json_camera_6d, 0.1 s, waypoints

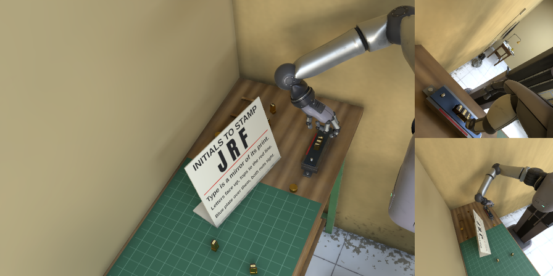R 322 -25 1207, 14 65 75, 85 30 -42, 52, tips 12 7 104, 20 71 105, 6 71 105, -8 34 55. Base. Camera 1023, -13 -66 -74
{"arm": {"position": [0.322, -0.025, 1.207], "rotation": [0.501, -0.699, 0.510, 0.854, 0.304, -0.422], "gripper": 0.052, "thumb": [0.012, 0.007, 0.104], "index": [0.020, 0.071, 0.105], "middle": [0.006, 0.071, 0.105], "ring": [-0.008, 0.034, 0.055]}, "base": [0.000, 0.000, 0.000]}

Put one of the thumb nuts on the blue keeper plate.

{"arm": {"position": [0.316, -0.033, 1.211], "rotation": [0.615, -0.650, 0.447, 0.776, 0.397, -0.491], "gripper": 0.045, "thumb": [0.012, 0.011, 0.104], "index": [0.020, 0.069, 0.105], "middle": [0.006, 0.069, 0.105], "ring": [-0.008, 0.034, 0.055]}, "base": [0.000, 0.000, 0.000]}
